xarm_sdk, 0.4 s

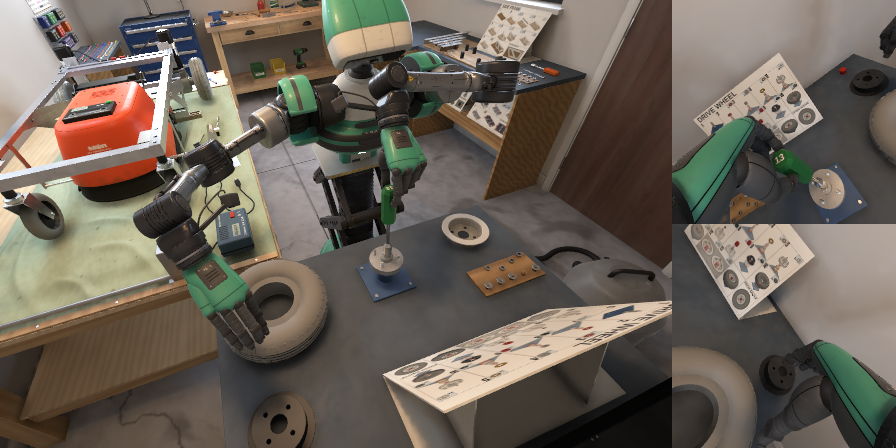R 598 -460 191, 0 0 -100, 89 46 0, 96, tips 15 -10 124, 21 99 126, 4 104 126, -12 104 122, -28 102 103. L 497 -121 278, 3 -9 -100, -100 5 -3, 13, tips 15 -27 124, 15 -66 125, 7 -45 62, -10 -43 56, -22 -42 51. Base. Camera 950 -368 690, -70 19 -69, 33 94 -7
right.set_servo_cartesian([598.1, -459.5, 190.9, -179.9, -0.1, 117.7])
right.set_gripper_position(849)
right.move_thumb(14.8, -9.6, 123.8)
right.move_index(20.5, 99.0, 126.2)
right.move_middle(4.1, 103.6, 125.6)
right.move_ring(-12.4, 103.9, 122.0)
right.move_little(-28.1, 102.4, 103.4)
left.set_servo_cartesian([497.0, -120.9, 277.6, -178.2, -5.1, -93.0])
left.set_gripper_position(119)
left.move_thumb(15.4, -27.2, 124.3)
left.move_index(14.9, -66.1, 124.6)
left.move_middle(6.8, -45.2, 62.5)
left.move_ring(-10.0, -42.8, 55.9)
left.move_little(-22.0, -42.1, 50.6)
base.move(0.0, 0.0, 0.0)

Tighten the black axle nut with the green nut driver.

right.set_servo_cartesian([599.0, -459.7, 190.5, -179.9, -0.1, 117.7])
right.set_gripper_position(850)
right.move_thumb(15.3, -10.1, 123.4)
right.move_index(20.7, 103.3, 124.7)
right.move_middle(4.2, 103.7, 125.5)
right.move_ring(-12.4, 104.0, 122.0)
right.move_little(-28.0, 102.5, 103.4)
left.set_servo_cartesian([499.7, -120.7, 274.4, -178.6, -4.9, -82.5])
left.set_gripper_position(0)
left.move_thumb(16.4, -41.7, 120.5)
left.move_index(17.4, -51.6, 120.3)
left.move_middle(6.9, -45.2, 62.4)
left.move_ring(-10.1, -43.0, 55.7)
left.move_little(-21.6, -42.1, 50.6)
